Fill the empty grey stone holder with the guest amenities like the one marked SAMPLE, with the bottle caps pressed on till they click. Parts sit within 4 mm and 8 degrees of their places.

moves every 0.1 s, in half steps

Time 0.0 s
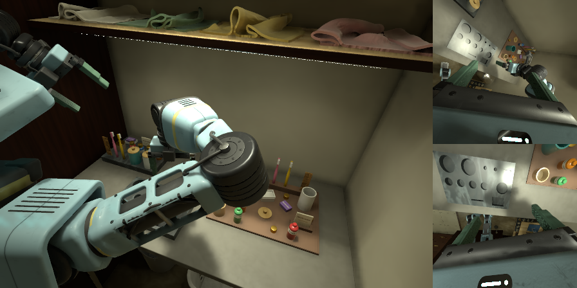C534 R467623387500600501600500498110e507560321 L416564394556578526581442499110e312524354

L500502500
B500498500
B500494500
B501489501
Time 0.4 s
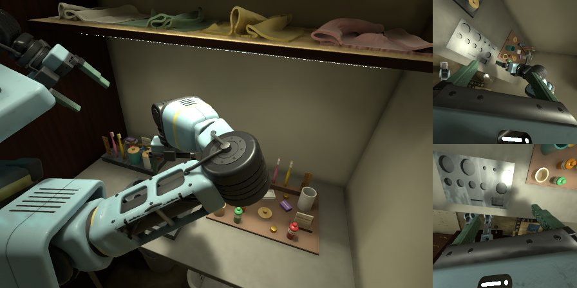C534 R468623387500600501600500498110e508560321 L417564394557578526581441499110e313524354

B502483501
B502478501
B502474502
B502470502
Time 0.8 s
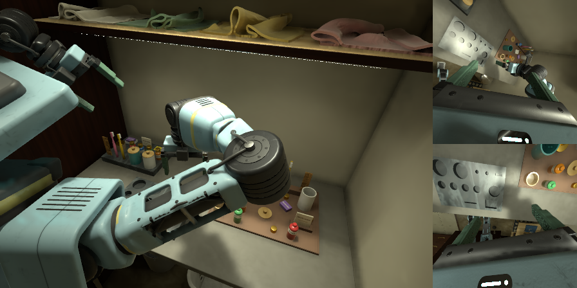C534 R476623389500600501600500498110e517560323 L425564395556578526581442500110e322524355

B502467502
B503465502
B503464503
B503463503
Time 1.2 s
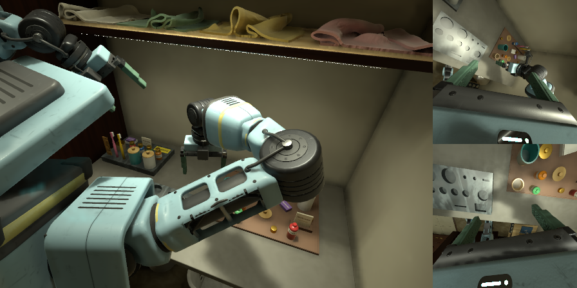C534 R491623390500600501600500499110e532560324 L440564396556578527581442500110e336524355

B503464502
B503466502
B502469502
B502472502
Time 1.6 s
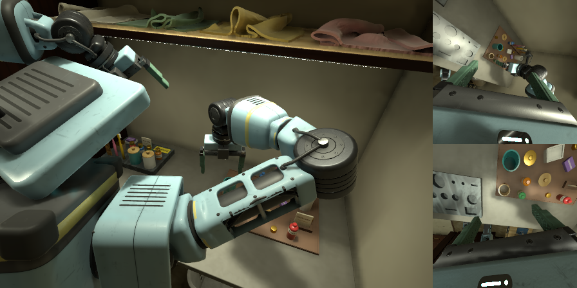C534 R507624392499600501600501500110e546560326 L456564398556578527581442501110e351524356

B502476501
B502481501
B501486501
B500491501
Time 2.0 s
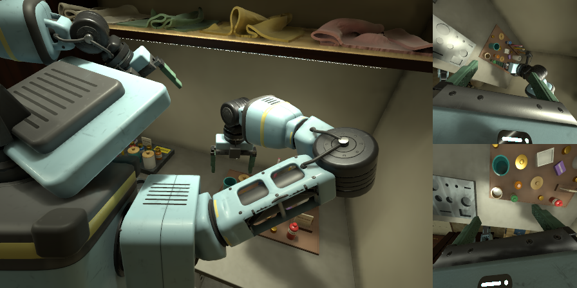C534 R514624393499600501600501500110e555560328 L463564398556578527581442501110e359524356

hold
hold
hold
hold
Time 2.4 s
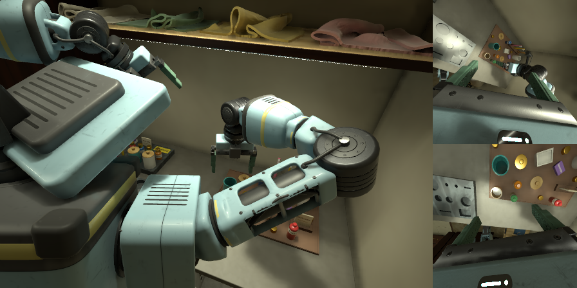C534 R514623393500600501600500500110e556560327 L463564398556578527581442501110e360524356

L502502500
hold
hold
hold
